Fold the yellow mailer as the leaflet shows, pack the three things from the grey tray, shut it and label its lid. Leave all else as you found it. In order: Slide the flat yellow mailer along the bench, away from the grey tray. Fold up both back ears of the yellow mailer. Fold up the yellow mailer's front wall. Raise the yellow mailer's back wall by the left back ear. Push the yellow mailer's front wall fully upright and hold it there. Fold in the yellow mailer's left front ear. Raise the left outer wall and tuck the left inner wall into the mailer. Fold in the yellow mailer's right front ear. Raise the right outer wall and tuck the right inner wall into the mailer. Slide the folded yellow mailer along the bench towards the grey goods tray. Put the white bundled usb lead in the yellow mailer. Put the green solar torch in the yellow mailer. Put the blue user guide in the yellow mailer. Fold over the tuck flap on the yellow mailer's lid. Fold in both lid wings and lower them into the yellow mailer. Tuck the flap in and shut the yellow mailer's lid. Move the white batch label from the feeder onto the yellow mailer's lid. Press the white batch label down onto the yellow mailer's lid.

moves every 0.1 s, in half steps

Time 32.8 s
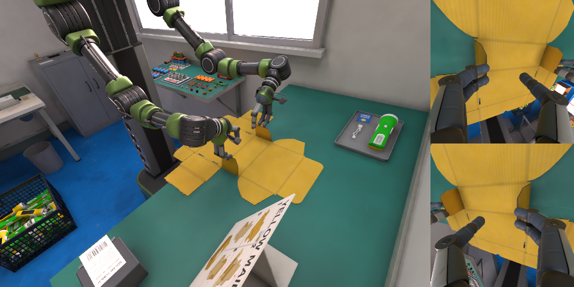C539 R498627396527592530439540431051t500461645i512529646m488529646e408585426 L528627430474592470440460431052t500539646i512470646m488470646e485585513

Ri500511502m500511502 Li500490501m500491501
Ri500512502m500512502 Li500489501m500491501
Ri500512501m500512501 Li500489501m500490501
Ri500513501m500512501 Li500489501m500490501
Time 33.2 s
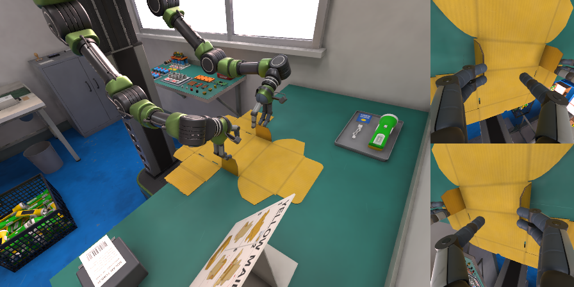C539 R498626396527591530440541431055t500461645i512533646m488533646e409585426 L528626430474592470439460431056t500539646i512466646m488466646e485585512

Ri500513501m500513501 Li500489501
Ri500512501m500512501 Li500489501m500491501
Ri500512501m500512501 Lm500491501
Ri500512501 Li500490501
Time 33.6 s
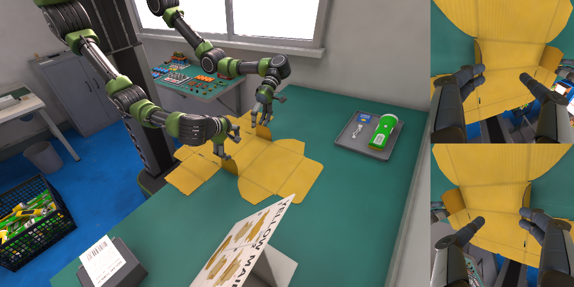C539 R498626396527591530440540431059t500461645i512537646m488537646e409585426 L528626431474592470439460431059t500539646i512463646m488463646e485585512

Rm500511501 Li500490501
R499516504500500500500t500506500i500498501m500498501 L496512499t500494500i500502501m500503501
R505520510499500502500t500512500i500489501m500489501 L490516493500500500500t500488500i500511501m500511501
R512522516i500489501m500489501 L483520486503500499500t500488500i500512501m500512501
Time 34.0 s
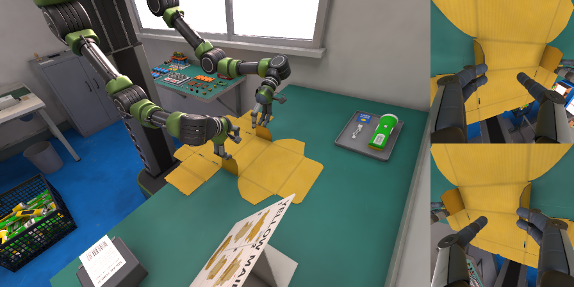C539 R499627397526592530439539431044t500468645i512529646m488529646e409585426 L528627430474592470439461431045t500532646i512470647m488470646e485585512

R516524522497500503500t500512501i500489501m500489501 L481522481t500488500i500512500m500512500
R516524524t500502500i500500501m500501500 L479522481503500497500t500497499i500501500m500501500
R514526523495500503500t500508498i500495499m500495499 L480524483503500497500t500490497i500507498m500506498
R510528520495500503500t500517494i500488497m500488497 L481526486504500495500t500482493i500513496m500513496
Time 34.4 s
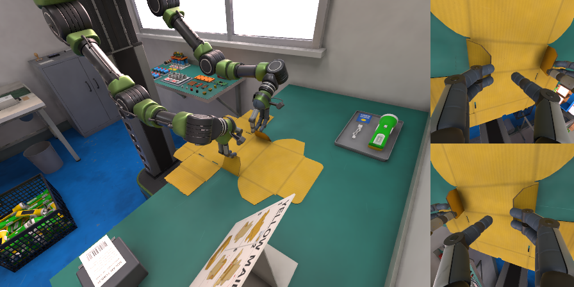C539 R501630400525593528439537430026t500477645i512520645m488521645e410585428 L525630427476593472439463430025t500522644i512480645m488479645e483585511

R510532516494500505500t500526489i500482494m500481494 L485530489506500495500t500475490i500519494m500519494
R508530513494500505500t500521492 L487530489
R507528513494500505500t500491505i500507503m500507503 L488528490504500495500t500510506i500493504m500493504
R505528510494500505500t500485507i500515506 L490528493504500495500t500516508i500486506m500486506
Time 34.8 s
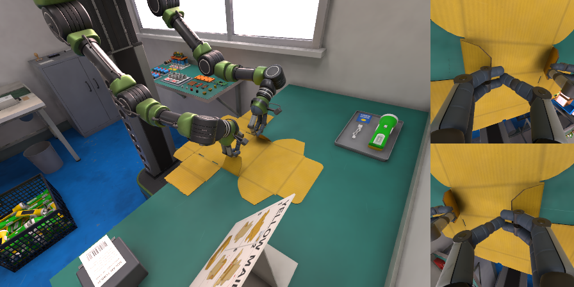C539 R503635402522594525438534429000t500491641i512507642m488508642e411585429 L523634425478594474438466430000t500509641i512494642m488493642e482585509

R503532509t500484507i500518507m500515506 L493530496506500495500t500516507i500483506m500484506
R502534507494500505500i500518506m500514505 L496538499506500495500i500482505m500482506
R501538504i500520506m500516505 L497542501506500495500i500479506m500480506
R501534503496500505500i500518505m500512504 L498534499i500482505m500482505
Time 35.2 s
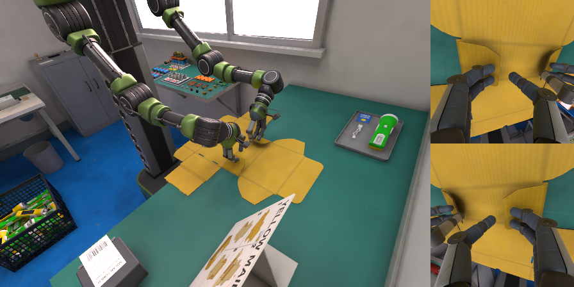C539 R504640403520595523437531428025t500480645i512524648m488522647e412585430 L523640424480595477437470429026t500520645i512477648m488477648e481585508

R503520505497500503500m500501500 L493518496i500498500
R500510506i500504500m500497499 L492512500501500498500i500504499m500502500
R498506506i500500499m500496499 Li500507498m500506498
Ri500498499 Li500505499m500508498
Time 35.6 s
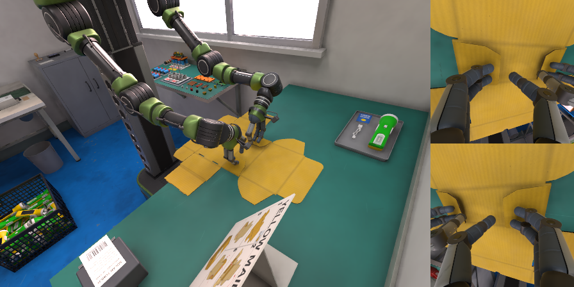C539 R504642403519596522437529428028t500480645i512529649m488521647e413584430 L522642424481596478437471429027t500520645i512478647m488475648e481585508

Ri500496499 Lm500507498
Ri500494499 Lm500505499
Ri500493499 Lm500504499
Ri500493499 Li500501500m500501500
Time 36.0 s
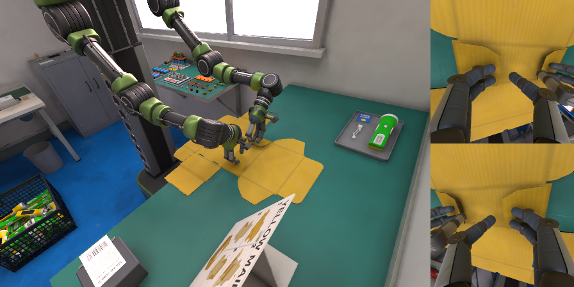C539 R504643403519596522437529428024t500480645i512523647m488520647e413584430 L522642423481596478437471428022t500520645i512480647m488482646e481585508

Ri500494499 Lm500499500
hold
Ri500497499
Ri500499500
R498494499t500492500i500508500m500508500 L499494502t500508500i500492499m500492500
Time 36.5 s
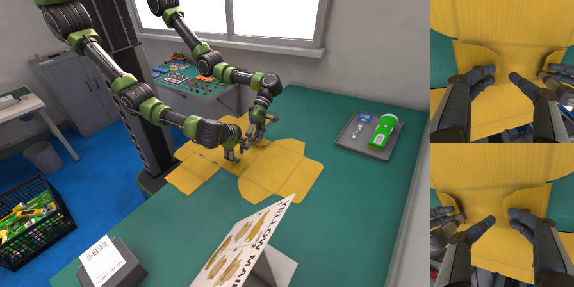C539 R504643404519596522437529428021t500480645i512518646m488519647e413584430 L522642423481596478437471428022t500520645i512481647m488481646e481585508

R495482496501500498500t500484500i500517500m500519499 L503482505t500517500i500481499m500483500
R488466490t500477500i500525500m500530498 L507466511t500518500i500477499m500482500
R482452484500500500500t500474500i500528500m500538497 L513450519i500486500m500483500
R476440478497500503500t500472500i500532499m500529499 L517440526505500497500i500495500m500487499
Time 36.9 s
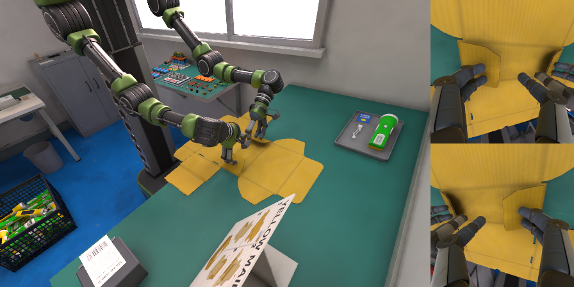C539 R503639402520596522437530428067t500458646i512540647m488546646e412585430 L523638425481596478437471428057t500537645i512462646m488464646e481586509

R471432472491500508500t500475500i500539496m500519501 L523432532511500493500m500491500
R469428473483500514500t500479500i500526498m500516501 L524428537515500486500m500498500
R469428480478502516500i500513500 L518428543515502478500m500503500
R470440495471502512500t500491499i500501501 L498438554510506469500m500505500
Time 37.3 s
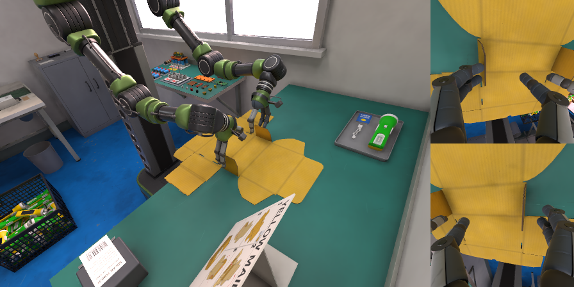C539 R499628397514598515435521427125t500431646i512575645m488571646e411586430 L527628430487598484435479427062t500539645i512461646m488458646e481586510

R474460523467502504500 L465460571500514460500
R477482547464502495500t500498500i500498501 L438478585492520453500
R478496562463502491500 L419492596485524447500
R482506565464502487500 L413498598483526447500
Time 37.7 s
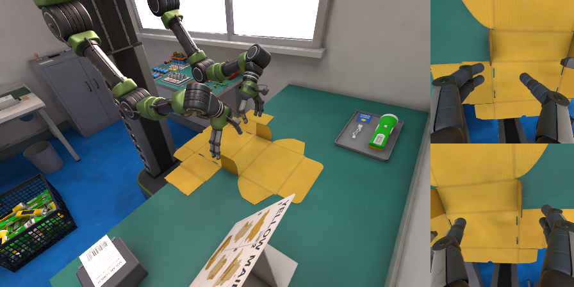C539 R495624402515599497434507425126t500426645i512573646m488573646e407594438 L521623442509598482426495433061t500539645i512461646m488461646e469599519

R485512562468504488500 L410502600481528446500
R488518557472502489500 L409506595481528446500
R493522550476502488500 L407510588483528447500
R495528542480502490500 L403514581487528448500
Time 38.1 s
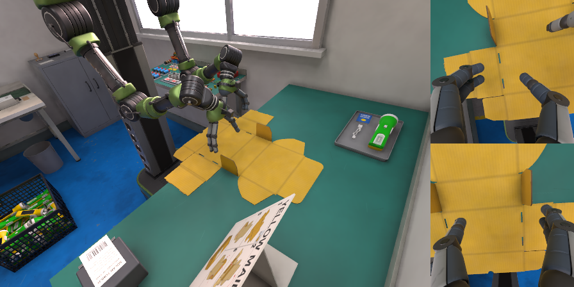C539 R493626410520596482434500425126t500427646i512573647m488573646e399602449 L509624455531590471418510443061t500539645i512461646m488461646e448611538

R497532535484502491500 L398520573488530450500
R501536530488500492500 L394526563492530451500
R504538526490500491500 L391534554494530452500
R507538525492500491500 L387538546496530453500
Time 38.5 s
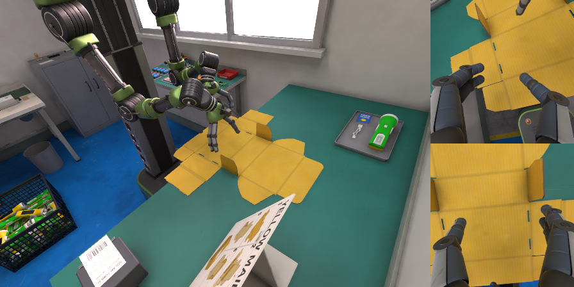C539 R494631416525593473433497426126t500427646i512573647m488573646e394605454 L491628466550575458416533457061t500539645i512461646m488461646e428614559

R505538523492500491500 L384544541497530455500
R505540525492500491500 L389542539499528458500
R505540525492500491500 L402538532499524464500
R505538523492500493500 L425528525500518473500
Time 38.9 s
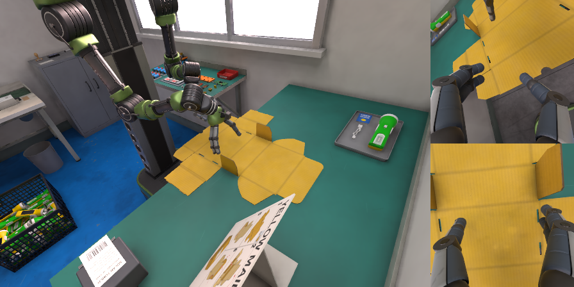C539 R495638419530590469433497426126t500427646i512573647m488573646e390607458 L474634472560562449420552470061t500539645i512461646m488461646e418609582

R504532520492500493500 L455516515499512483500
R504524514
R501514509 L493502502
hold
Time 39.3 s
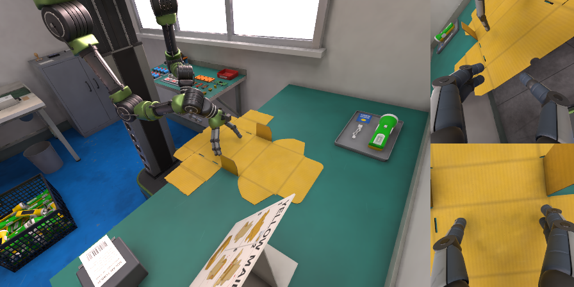C539 R496642422532588466433496426126t500427646i512573647m488573646e387609460 L469636474562557446423558474061t500539645i512461646m488461646e419606589

hold
hold
R497504501 L501514496
R499508502 L505530491
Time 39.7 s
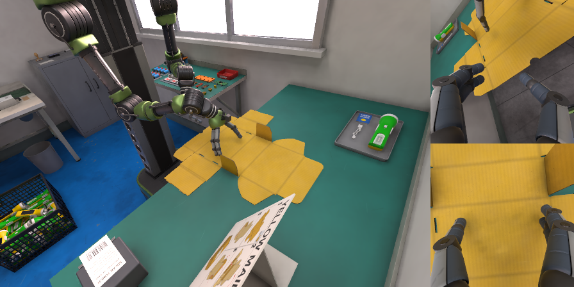C539 R496643422532588466433496426126t500427646i512573647m488573646e387609460 L469637474561557446423558474061t500539645i512461646m488461646e419606589

R499516504 L511550485
R499520504 L514560481
R499524504 L520556477
R499524502 L523544474
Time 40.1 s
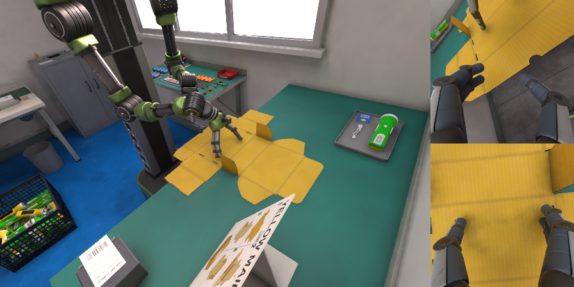C539 R496646422532588466433496426126t500427646i512573647m488573646e387609460 L472646470561557446423558474061t500539645i512461646m488461646e419607586

R499522502 L527524473
R497522501 L527504475
R497524501 L524474478
Rm500499501 L521450481
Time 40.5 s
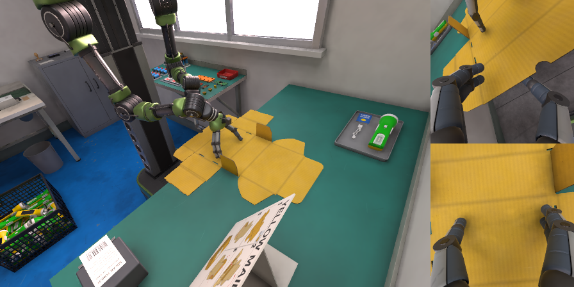C539 R496647423533588466433497426126t500427646i512573647m488574646e387609460 L476646467561557446423558474062t500540645i512461646m488461646e420609581

Rm500498501 L521428479502500501500
L526420477503500503500
L535420467506498508500t500497500
Rt500499500m500497502 L547426458507498513500
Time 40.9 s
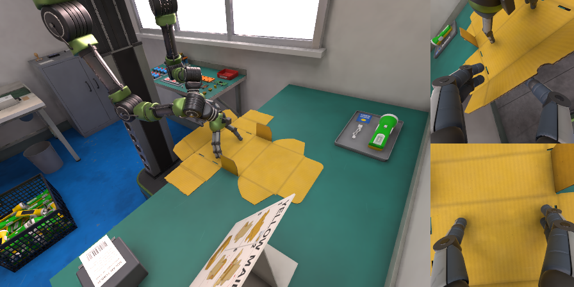C539 R496647423534588466433497426126t500427646i512573647m488574646e387609460 L479635463560560447421557475064t500542645i512461646m488461646e422611574

Rm500496502 L558440449508496515500t500495500
Rt500499499 L566454443507492519500
Rt500498499 L572474439505488525500t500494500
Rm500496502 L574492439502482528500
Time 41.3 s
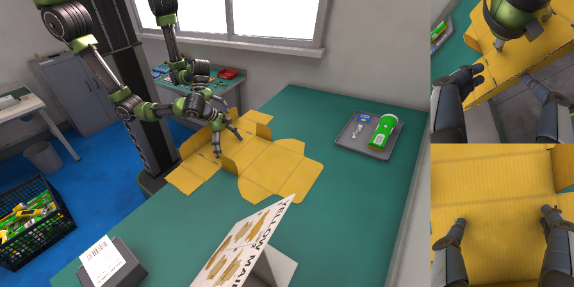C539 R496647423533588465433496426126t500427645i512573647m488574646e387609460 L489629455555568451417549474063t500541645i512461646m488461646e430614557

Rm500495502 L567506448500480527500t500493500
L557516459497482524500
L538516472497486516500
hold
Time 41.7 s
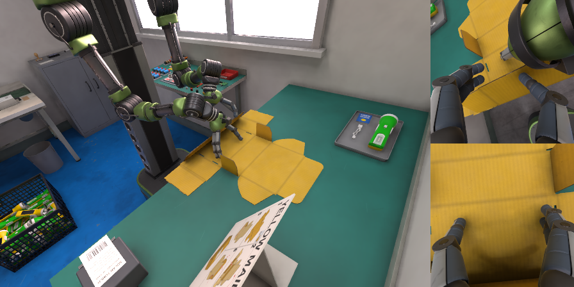C539 R496647423533588465432496426126t500426645i512573647m488574646e387609460 L497631449550574455414538467059t500537645i512461646m488461646e437613546

Rm500495502
Rm500494502
hold
Lt500499500
R496524501 L497498503t500491500i500508500m500508500
Rt500500501m500493502 L486494512499500496500t500488500i500512500m500512500
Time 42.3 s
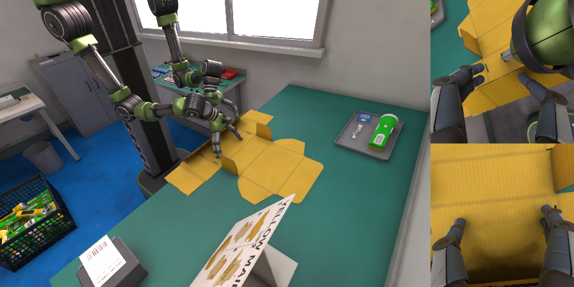C539 R496647423533588465432496426126t500426645i512573647m488574646e387609460 L497631449550574455414537466056t500536645i512463646m488463646e438613545

Rt500500501 L470490522500502494500t500488500i500512500m500512500
L454486532498504493500t500495500i500510500m500510500
Rt500501500 L449478536500504494500t500496500i500504500m500505500
L449470536t500499500i500499500m500500501
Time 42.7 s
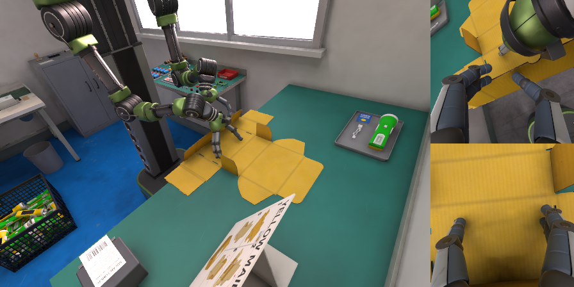C539 R496647423533588465432496426126t500426646i512573647m488573646e387609460 L491629453552572454415540467033t500525645i512475646m488475646e434614551

L467460525500498500500t500495499i500502500m500502500
Rt500501500m500492503 L493454508502494507500t500491498i500505499m500505499
L537460489505484518500t500489497i500508499m500508498
L582476471507474530500t500503501i500501501m500501500
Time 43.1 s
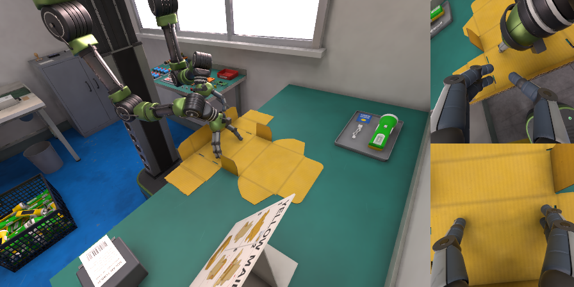C539 R496647423533588465432496426126t500426645i512573647m488574646e387609460 L489622456551574456415538465022t500518644i512478646m488479646e434614551

Rt500502500 L616494459513466540500
Rm500491503 L633504450515462545500i500497501
L637508444517462547500
Rt500502501 L637512438519460548500t500501500
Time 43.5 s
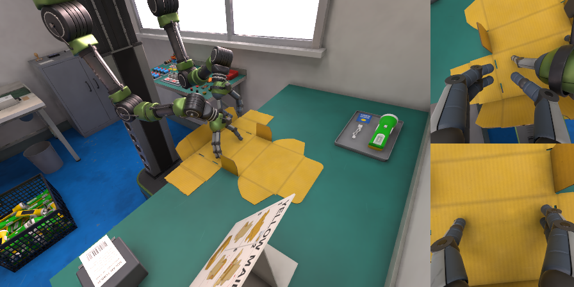C539 R496647423533588465432496426126t500426644i512573647m488574646e387609460 L508622449540587471416522451029t500524646i512477647m488478646e450609532

L634512433520460548500m500499500
Rm500490504 L634512429522458551500
L623510434520460548500
R496524501t500503502 L608506444518462543500
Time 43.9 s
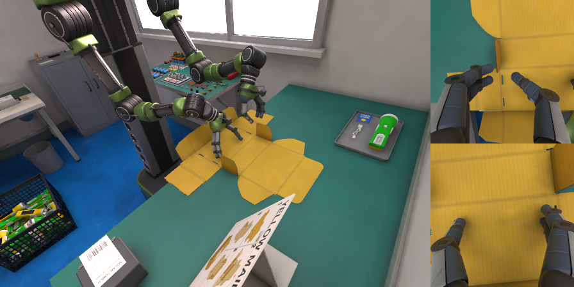C539 R496647423533588465432496426126t500426645i512573647m488574646e387609460 L528625439519598488425506434030t500524646i512477647m488477646e472595514

Rm500489504 L580502460513470531500
L547500477507482519500
hold
Rm500488504
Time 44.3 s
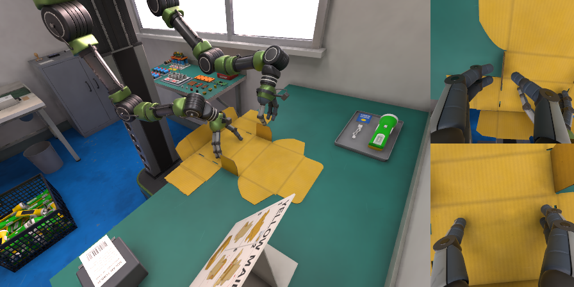C539 R496647423533588465432496426126t500426646i512573647m488574646e387609460 L538625434505600496434500425030t500524646i512477647m488477646e484582507

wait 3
Rt500503501m500487504
L501502498
hold
L503502499
hold
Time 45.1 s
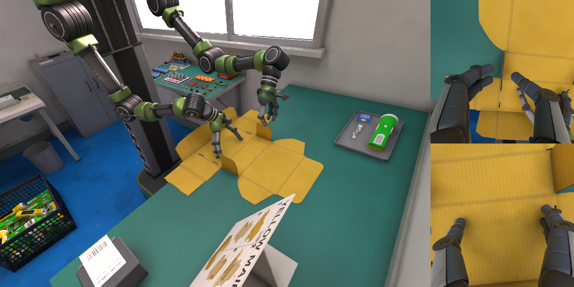C539 R496647423533588465432496426126t500426645i512573647m488574646e387609460 L538625434505600495434500425030t500524646i512477647m488477646e484582507

Rm500486504
Rt500504502
hold
L500504500
Rm500486504 L500516500
Rm500485504 L500530500
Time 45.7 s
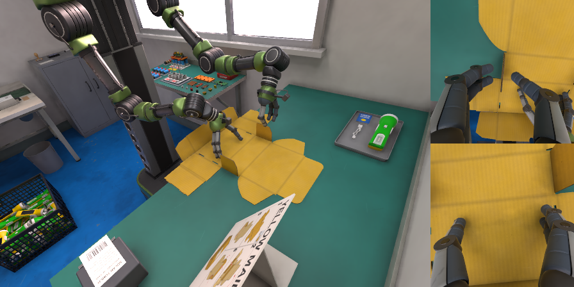C539 R496647423533588465432496426126t500426646i512573647m488573646e387609460 L539626434505600495434500425030t500524646i512477647m488477646e484582507

Rt500505501 L500540500
L501546498
L501548498
L501546498
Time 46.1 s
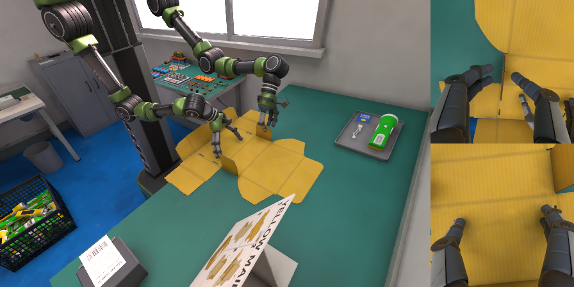C539 R496647423533588465432496426126t500426645i512573647m488574646e387609460 L539632434505600495434500425030t500524646i512477647m488477646e484583507

Rt500505502m500484505 L500532500
hold
hold
Rt500506503m500483505
hold
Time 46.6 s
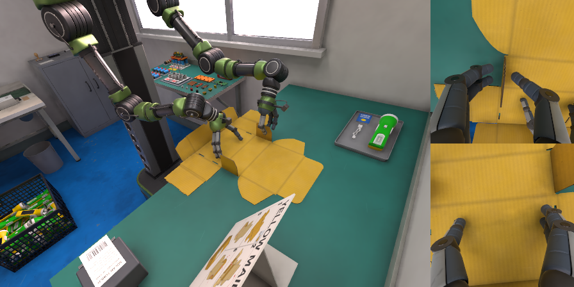C539 R496647423533588465432496426126t500426645i512573647m488574646e387609460 L539636434505600495434500425030t500524646i512477647m488477646e483583507

hold
Lt500495500i500506500m500505500
Rm500482505
Lt500495500
Lt500495500i500506500m500505500
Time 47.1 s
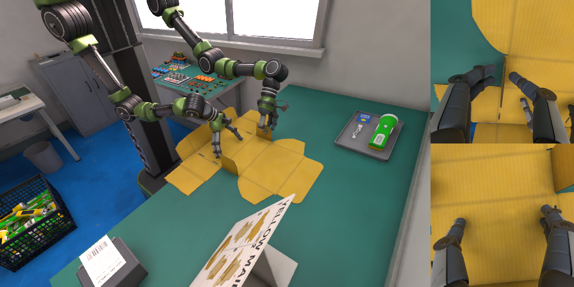C539 R496647423533588465433496426126t500426645i512573647m488574646e387609460 L539636434505600495434500425021t500520646i512482647m488481646e483583507

Lt500495500i500506500m500505500
Lt500495500i500506500m500505500
Rt500507503m500481506 Lt500495500i500506500m500505500
Lt500495500i500506500m500505500
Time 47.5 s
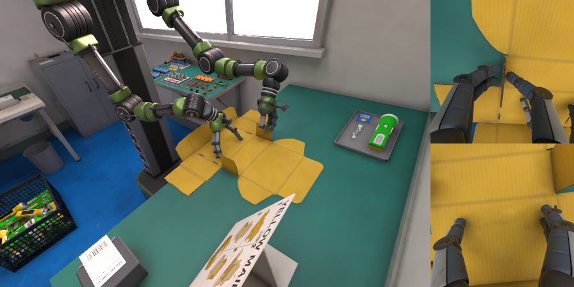C539 R496647423533588465433496426126t500426645i512573647m488574646e387609460 L539636434505600495434500425010t500514646i512488647m488486647e483583507

Lt500495500i500506500m500505500
Rt500507502 Lt500495500i500506500m500505500
Lt500495500m500505500
Rm500480505 Lt500500499i500501499m500505500
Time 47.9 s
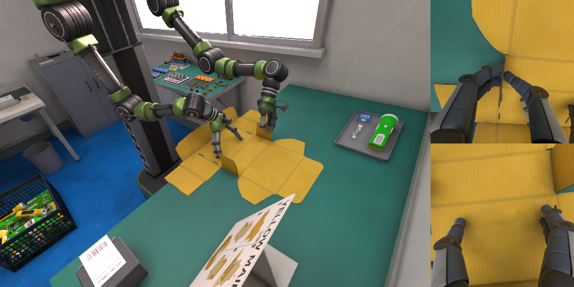C539 R496647423533588465432496426126t500426646i512573647m488574647e387609460 L539636434505600495434500425001t500510646i512492648m488491647e483583507

Lt500496498i500505498m500502499
L498502499t500492496i500509496m500505497
Lt500486494i500511495m500507496
Rt500508503 Lt500486494i500511495m500508496
Rm500479505
Lt500488494i500512495
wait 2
L499500497
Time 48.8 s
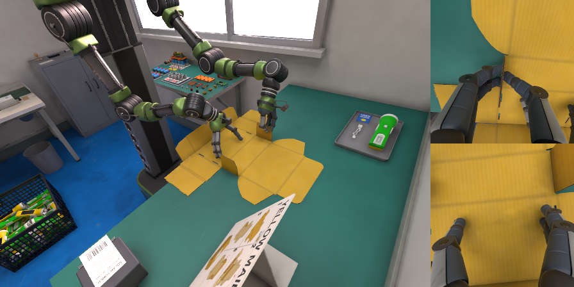C539 R496647423533588465432496426126t500426645i512573647m488573646e387609460 L539637433505600495434500425000t500508645i512493647m488493646e483583507

hold
Rt500509503m500478505
L500500500
hold
hold
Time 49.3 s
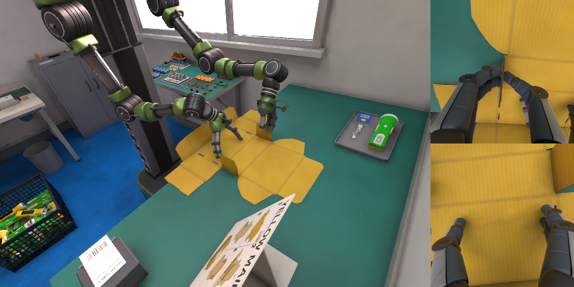C539 R496647423533588465432496426126t500426645i512573647m488573646e387609460 L538637433505600495434500425000t500508645i512493647m488493646e483583507

L492494506495500494500
Rm500477506 L484486512489500488500
Rt500509504 L473478521481500479500
L464472528477500474500
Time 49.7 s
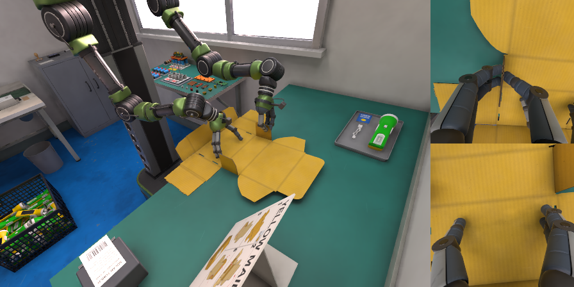C539 R496647423533588465433496426126t500426645i512573647m488573646e387609460 L537635434511599491434500425000t500508645i512493647m488493646e479588511

L458474535474500471500
Rt500510503 L455480536474500471500
Rm500477506 L454486538474500471500
Rm500476506 L452492539474500471500
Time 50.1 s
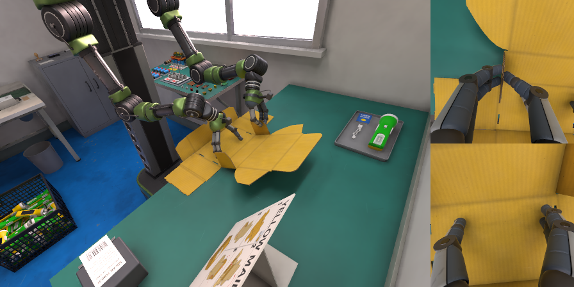C539 R496647423533588465433496426126t500426645i512573647m488573646e387609460 L532631439527593476434500425000t500508645i512494647m488493646e467601522

L451498543474500471500
L448504545475502471500
L448512545479502474500
Rm500475506 L450520545481502479500
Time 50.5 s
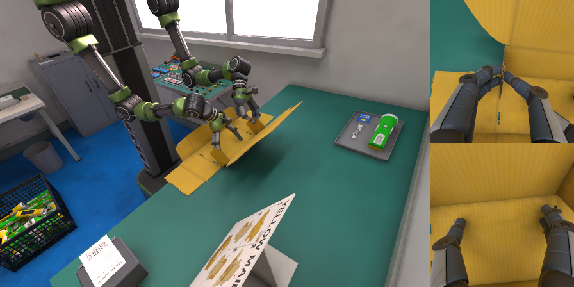C539 R496647423533588465433496426126t500426645i512573647m488573646e387609460 L525631445541583464434500425000t500508645i512494647m488493646e453609535

L453528542486500485500
R496522501 L459534537489500488500
R492508500 L468534530
R485488500t500510504m500475506 L477530520
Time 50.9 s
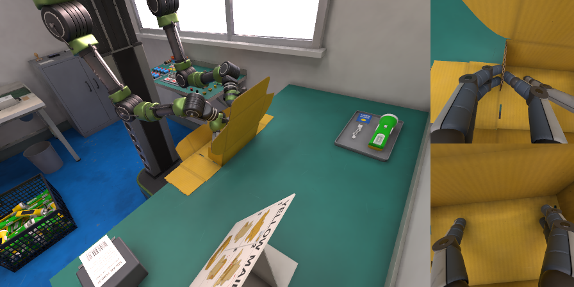C539 R496647423533588465433496426126t500427645i512573647m488572647e387609460 L518634451548577458434500425000t500508645i512494647m488493646e442613545

R479464500
R475442500501498498500
R468426501496488492500t500496499m500500501
R460426502490474491500t500492497m500517496
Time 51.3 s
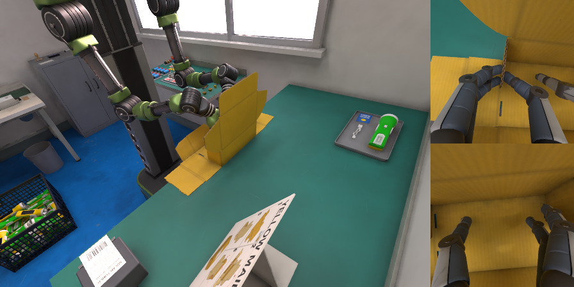C539 R493640422533588466434496425109t500435649i512573647m488551652e385610461 L517636452548576457434500425000t500508644i512494647m488492646e440613547

R460438502480450498500t500492497m500520495
R466454500470430507500m500516495 Lt500490495m500510495
R477468501461416517500
R483476501457410522500t500499499
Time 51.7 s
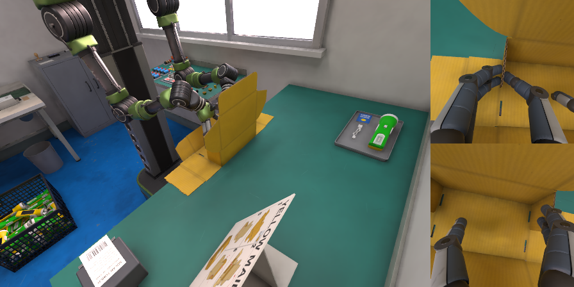C539 R488631423544584466461484409126t500427646i512573647m488571647e383610460 L517636452549576457434500425000t500508644i512494647m488493646e440613547

R482480503452412520500
R482482503448414513500
R480482502443416501500
R479482502439418493500
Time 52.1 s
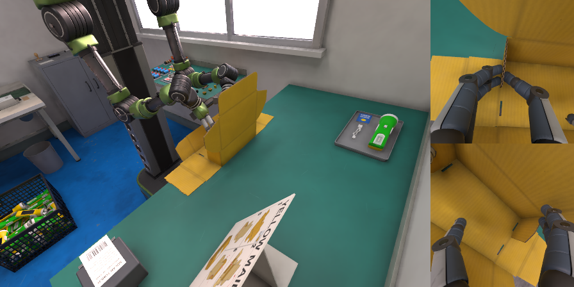C539 R485628423553578467507456410126t500427645i512573647m488572647e384610459 L517636452548576457434500425000t500508644i512494647m488493646e440613547

R479482502433420494500
R480482504429424499500
R482482503425428506500
R482482503423430511500
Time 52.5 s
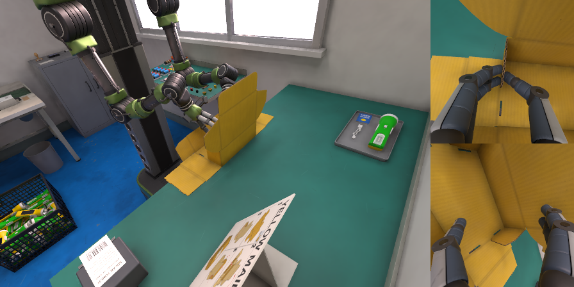C539 R483625423570563466538428443126t500427645i512573647m488572647e378611463 L517636452548576457434500425000t500508644i512494647m488493646e440613547

R484482503423430518500
R484484503423432524500
R484488505425434533500
R481492509429434539500
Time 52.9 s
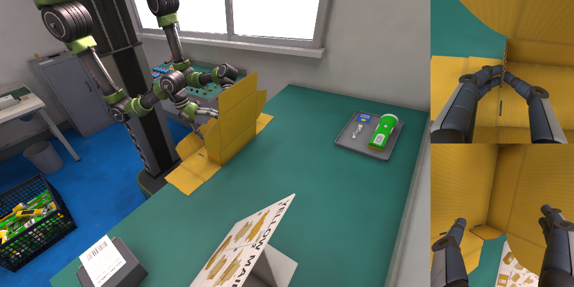C539 R480622423575558469559420495126t500427645i512573647m488572647e375612466 L517636452548576457434500425000t500508644i512494647m488493646e440613547

R480496510434432544500
R479498512440430550500
R479500512445428554500
R479500514453426556500
